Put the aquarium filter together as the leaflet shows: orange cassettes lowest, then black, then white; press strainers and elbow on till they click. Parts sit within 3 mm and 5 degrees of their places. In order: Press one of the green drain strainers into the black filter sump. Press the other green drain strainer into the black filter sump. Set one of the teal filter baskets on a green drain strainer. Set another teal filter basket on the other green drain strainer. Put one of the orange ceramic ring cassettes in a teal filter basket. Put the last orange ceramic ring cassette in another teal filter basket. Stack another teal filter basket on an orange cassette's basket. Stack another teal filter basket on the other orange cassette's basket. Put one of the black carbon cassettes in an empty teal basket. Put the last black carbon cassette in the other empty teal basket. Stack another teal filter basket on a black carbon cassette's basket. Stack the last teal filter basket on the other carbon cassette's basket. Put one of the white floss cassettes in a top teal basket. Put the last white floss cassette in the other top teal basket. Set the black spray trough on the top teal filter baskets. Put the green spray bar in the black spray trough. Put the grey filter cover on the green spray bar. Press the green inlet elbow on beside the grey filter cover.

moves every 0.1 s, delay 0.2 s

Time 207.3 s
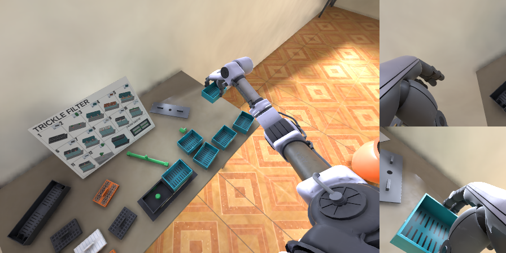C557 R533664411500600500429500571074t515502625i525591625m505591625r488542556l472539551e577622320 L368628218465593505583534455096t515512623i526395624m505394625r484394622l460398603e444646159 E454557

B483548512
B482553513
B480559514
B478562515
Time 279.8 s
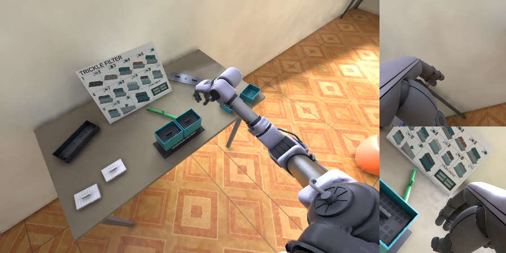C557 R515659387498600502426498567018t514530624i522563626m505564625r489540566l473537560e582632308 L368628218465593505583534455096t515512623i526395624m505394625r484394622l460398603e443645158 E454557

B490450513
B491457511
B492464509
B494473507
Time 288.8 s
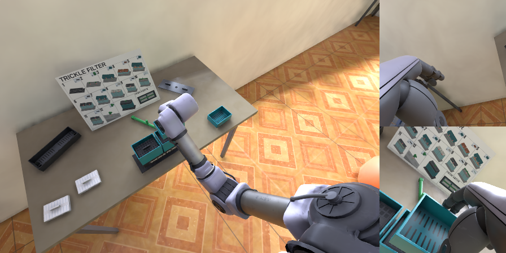C557 R477654351501600500442501581074t515501625i524590626m505591625r488543555l472540551e531647276 L368628218464593505583534455096t515512623i526395624m505394625r484394622l460398603e443646158 E454557

R500504500
hold
hold
R500503501
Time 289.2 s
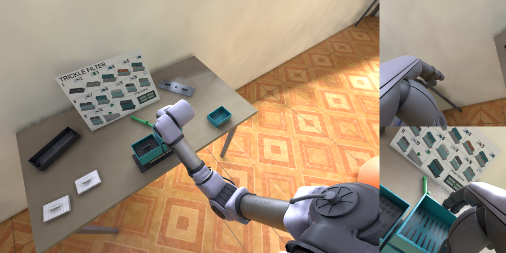C557 R475659350500600500442501581074t515501625i524590626m505591625r488543555l472540551e530648273 L368628218465593505583534455096t515512623i526395624m505394625r484394622l460398603e443646158 E454557

R499505501501501500500
R499506500
R499506500
R500506500
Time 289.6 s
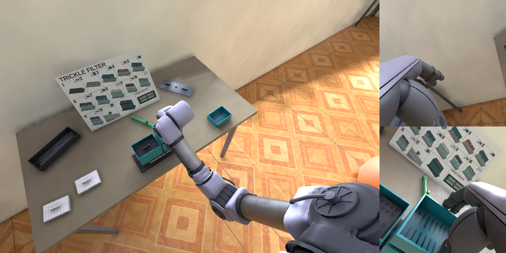C557 R475660350501600500442500582074t515501625i524590626m505591625r488543555l472540551e531648273 L368628218465593505583534455096t515512623i526395624m505394625r484394622l460398603e443646158 E454557

R501506500
R501505500
R500504500
hold
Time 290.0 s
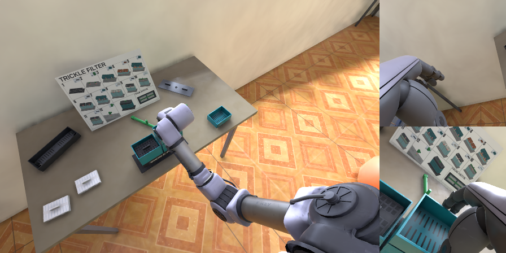C557 R475663350501600501442500582074t515501625i524590626m505591625r488543555l472540551e531649271 L368628218465593505583534455096t515512623i526395624m505394625r484394622l460398603e443645158 E454557

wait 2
Rt501512500i500493500m500494499
Rt501500500i500499500m500499500
Rt500499500i500501500m500501500
hold
Rt500500501i500501500m500501500
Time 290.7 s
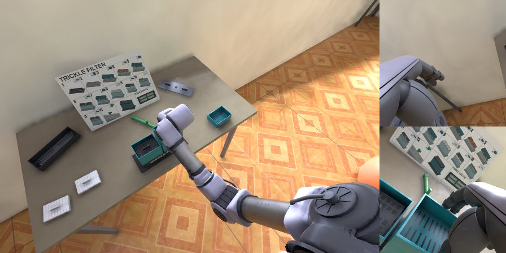C557 R475663350500600501442500582077t515499625i525591625m505591625r488543555l472540551e532649271 L368628218465593505583534455096t515512623i526395624m505394625r484394622l460398603e443646158 E454557

Ri500501500m500502500
Rt500496500i500505500m500505500r500500501
R499499500t500492498i501508500m500509500r500498505l500499504
R499493500i501507500r500499505l501497505
R500484500t500497499r500499505l501498506
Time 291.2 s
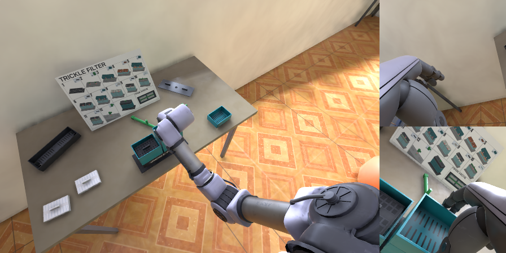C557 R475663350500600501442500582085t515495625i525596626m505596625r488543556l472540551e532649271 L368628218465593505583534455096t515512623i526395624m505394625r484394622l460398603e443646158 E454557

R502473502t500500501i500501500r500499505l500499504
R507467504t500502501r500499505l500500503
R519474512500499499500r500499503
R532486519t500501500r500499502l500500501
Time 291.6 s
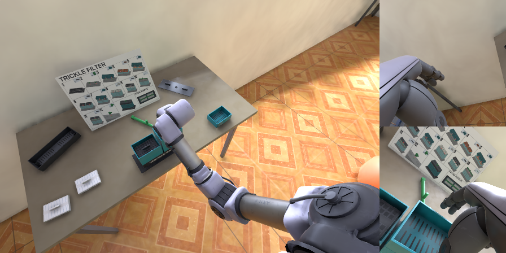C557 R476655351500600501443500582096t515490624i525601625m505601625r489541563l473538558e530648273 L368628218465593505583534455096t515512623i526395624m505394625r484394622l460398603e443646158 E454557

R543500525
R546510527499499500500
R547517527
R545519526500499501500
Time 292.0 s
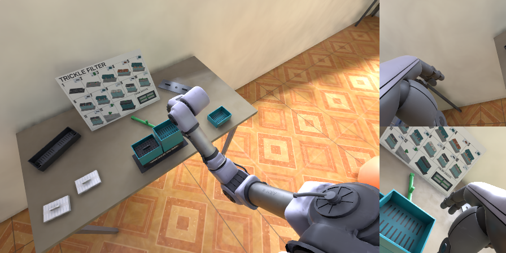C557 R490651359501600501442500581094t515492624i525601625m505601625r489540566l473538559e541648284 L368628218465593505583534455096t515512623i526395624m505394625r484394622l460398603e443645158 E454557

R545520526500499501500
R545521526500499500500
R545523526500499500500
R544524526500499501500
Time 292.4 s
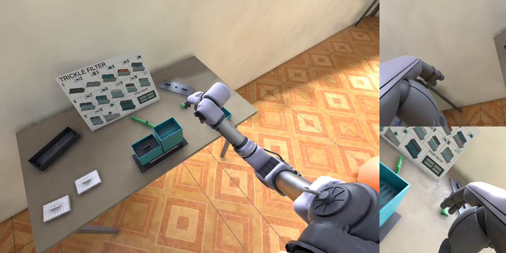C557 R509659370501600500440501580094t515492624i525601625m505601625r489540566l473538559e571644295 L368628218465593505583534455096t515512623i526395624m505394625r484394622l460398603e443645158 E454557

R544525526500499501500
R542524525500499500500
R538523522500499500500
R534523520
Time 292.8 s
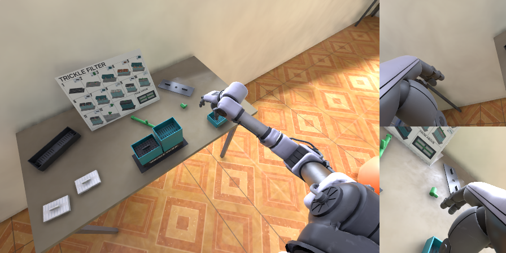C557 R527669381501600499439501579094t515492624i525601625m505601625r489540566l473538559e593633301 L368628218465593505583534455096t515512623i526395624m505394625r484394622l460398603e443645158 E454557

R527521516
R519519511501499500500
R510514506
R505511503
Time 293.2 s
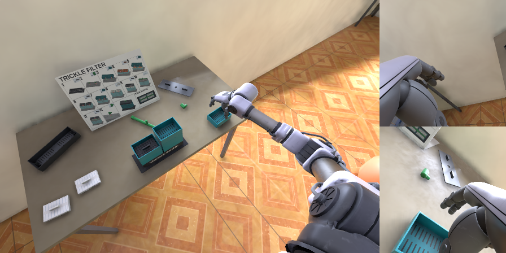C557 R540678388501600499438501579094t515492624i525601625m505601625r489540566l473538559e601627303 L368628218465593505583534455096t515512623i526395624m505394625r484394622l460398603e443645158 E454557

R501506501
hold
R500500500
hold
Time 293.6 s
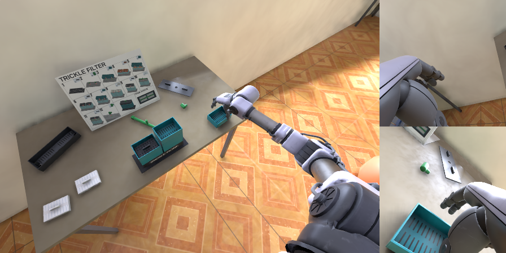C557 R542682390501600500437500578094t515492624i525601625m505601625r489540566l473538559e601628302 L368628218465593505583534455096t515512623i526395624m505394625r484394622l460398603e443646158 E454557

R500501500t500502500i500498500m500498500
R500508500t500506501
R500515501500501501500t500501500i500499500
R500519500
R500518500
R501513500
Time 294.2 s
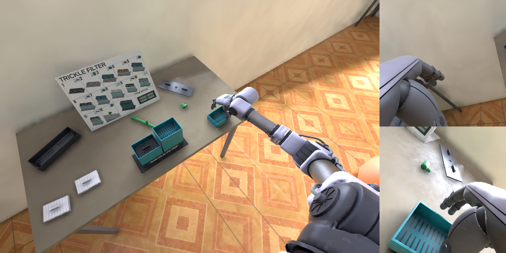C557 R542685390500600500438500578089t515496625i525599626m505600625r489540566l473538559e599629302 L368628218465593505583534455096t515512623i526395624m505394625r484394622l460398603e443646158 E454557

R500508500
hold
R500501500
hold
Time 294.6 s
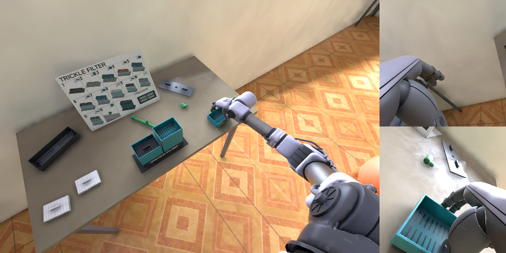C557 R542691390500600500438500579091t515494624i525600626m505600625r489540566l473538559e596632300 L368628218465593505583534455096t515512623i526395624m505394625r484394622l460398603e443646158 E454557

hold
Rt500505500i500497500m500497500
Rt500506500i500495500m500495500
Rt500506500m500495500
Rt500506500i500496500m500495500
Rt500506500i500496500m500495500
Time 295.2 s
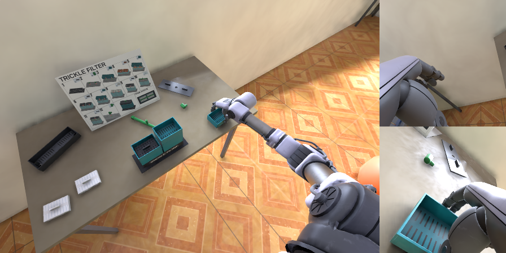C557 R542691390500600500438500579083t515498624i525596626m505597625r489540566l473538559e596632300 L368628218465593505583534455096t515512623i526395624m505394625r484394622l460398603e443646158 E454557

Rt500501500i500499500m500499500
Rt500510501i500497501m500496500r500500499
Rt501520500i499492501m500492500r500500497l500500498
Rt501528499i499487501m500487499
Rr500500497l500500497
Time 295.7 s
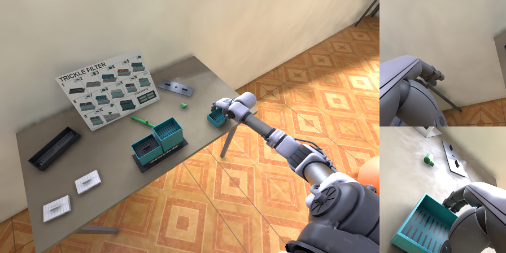C557 R542691390500600500438500579077t515501624i525594626m505594625r489540566l473538559e596632300 L368628218465593505583534455096t515512623i526395624m505394625r484394622l460398603e443645158 E454557

R499497499i499487500m500486499r500500497
R496491496r500500497l500500498
R493483490t503526498r500500497l500500498
R490474485
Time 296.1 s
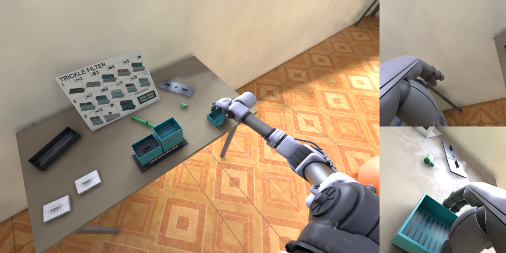C557 R542690389500600500438500579074t514503625i525593626m505593625r489540561l473538556e596632300 L368628218465593505583534455096t515512623i526395624m505394625r484394622l460398603e443646158 E454557

R487465481r500501497l500501498
R485458477
R483455475
R482454474r500501499l500501498
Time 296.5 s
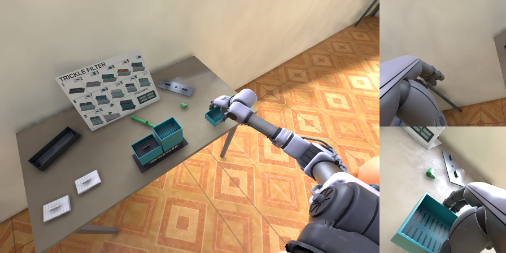C557 R538681384500600500438500579074t515504625i525593625m505593625r489540558l473538554e602629300 L368628218465593505583534455096t515512623i526395624m505394625r484394622l460398603e443645158 E454557

R482454474
R483456475
R483458476r500502499l500501499
R484463478
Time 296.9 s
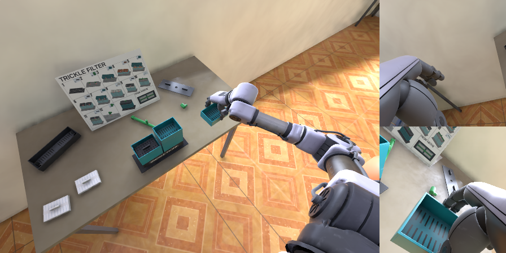C557 R530660372500600501438499579074t515504625i525593625m505593625r488542556l472539551e610620303 L368628218465593505583534455096t515512623i526395624m505394625r484394622l460398603e443645158 E454557

R486469480
R489476483
R491486488
R494497492
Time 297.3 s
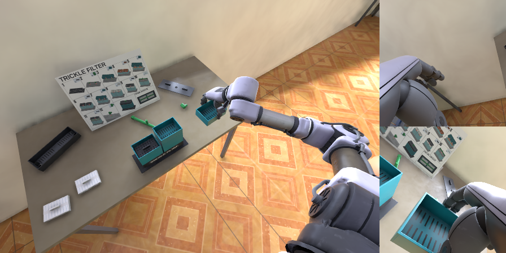C557 R524645363500600501438499579074t515504625i525593625m505593625r488543556l472540551e612613307 L368628218465593505583534455096t515512623i526395624m505394625r484394622l460398603e443646158 E454557

R496503495
hold
hold
hold
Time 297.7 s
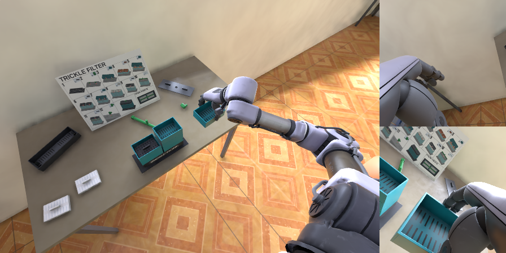C557 R521644360500600500438500579074t515504625i525593625m505593625r488543556l472540551e609617306 L368628218465593505583534455096t515512623i526395624m505394625r484394622l460398603e443645158 E454557

B500503500
B500509500
B500517500
B499527500
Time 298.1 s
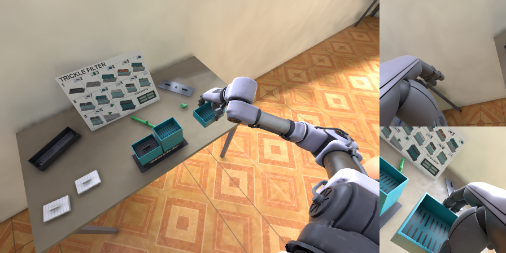C557 R522644360500600500438500579074t515504625i525593625m505593625r488543556l472540551e608618306 L368628218465593505583534455096t515512623i526395624m505394625r484394622l460398603e443646158 E454557

B499536500
B499545500
B499552501
B498558501
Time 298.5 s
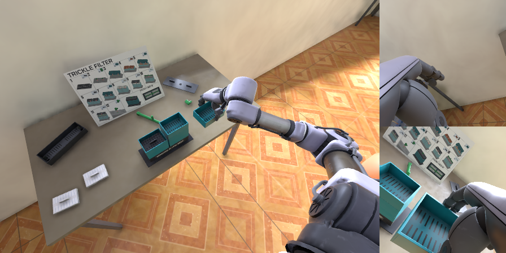C557 R522644360500600500438500579074t515504625i525593625m505593625r488543556l472540551e610618307 L368628218465593505583534455096t515512623i526395624m505394625r484394622l460398603e445646159 E454557

B498562500
B498567500
B499570500
B499573501
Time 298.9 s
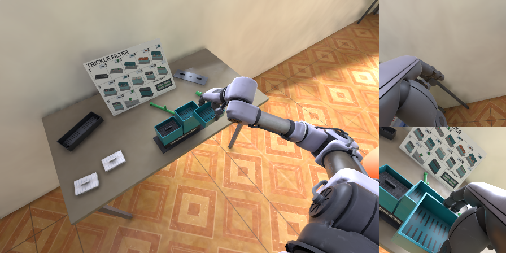C557 R521644360500600500438500579074t515504625i525593625m505593625r488543556l472540551e611618308 L368628218465593505583534455096t515512623i526395624m505394625r484394622l460398603e445645160 E454557

B498572501
B498571500
B498569500
B498567500
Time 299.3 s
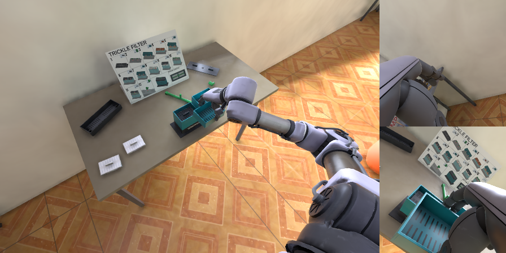C557 R521644360500600500438500579074t515504625i525593625m505593625r488543556l472540551e611618308 L368627218464593505583534455096t515512623i526395624m505394625r484394622l460398603e446646161 E454557

B498562501
B499555500
B499548500
B499540500
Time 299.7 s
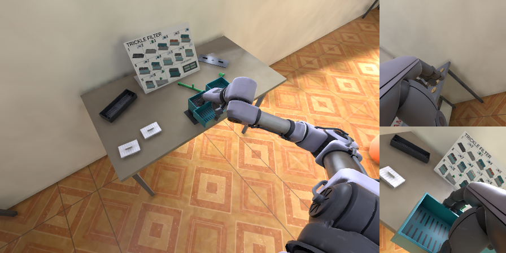C557 R521644360500600500438500579074t515504625i525593625m505593625r488543556l472540551e611618308 L368627218464593505583534455096t515512623i526395624m505394625r484394622l460398603e445645160 E454557

B499533501
B500525500
B500515500
hold
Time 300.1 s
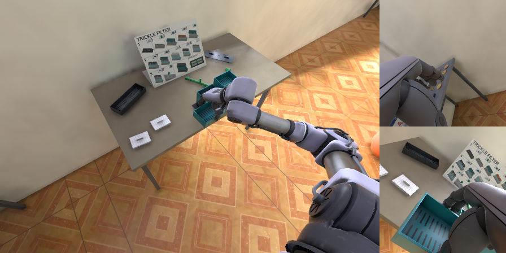C557 R521644360500600500438500579074t515504625i525593625m505593625r488543556l472540551e609618307 L368628218465593505583534455096t515512623i526395624m505394625r484394622l460398603e444645159 E454557

hold
hold
hold
hold
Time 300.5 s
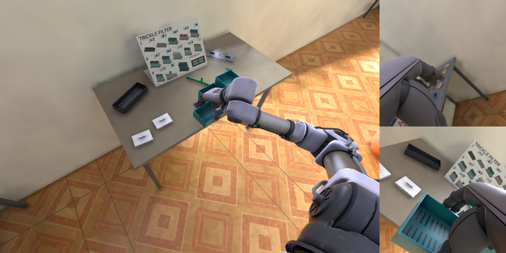C557 R522644360500600500438500579074t515504625i525593625m505593625r488543556l472540551e608618306 L368628218465593505583534455096t515512623i526395624m505394625r484394622l460398603e443645158 E454557

Rt501525498i499487501
hold
hold
R501501507
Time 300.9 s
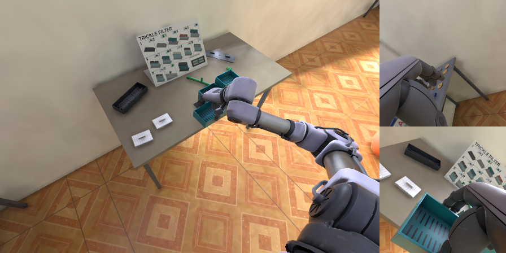C557 R521644360500600500438500579074t515504624i525593625m505593625r488543556l472540551e608618306 L368628218465593505583534455096t515512623i526395624m505394625r484394622l460398603e443646158 E454557

R502502515
R504503526500501500500
R505505535
R506507543500501500500
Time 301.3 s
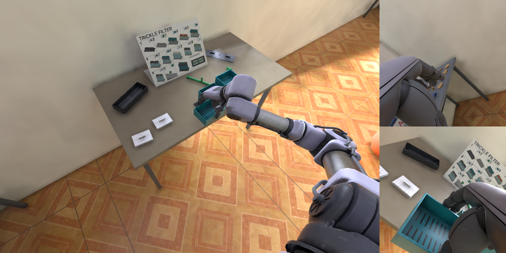C557 R522644363500600500438500579074t514504624i525593626m505593625r488543556l472540551e608618306 L368628218465593505583534455096t515512623i526395624m505394625r484394622l460398603e443645158 E454557

R507508550501501500500
R507508553501502499500
R507508553
R507509553501502499500
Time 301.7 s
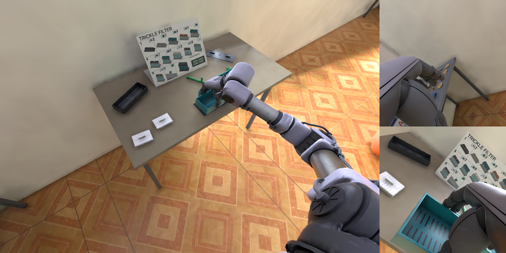C557 R525647383500600500439500580074t514504624i525593626m505593625r488543556l472540551e599622309 L368628218464593505583534455096t515512623i526395624m505394625r484394622l460398603e443646158 E454557

R508510551
R507511547
R506511540501502499500
R504512531
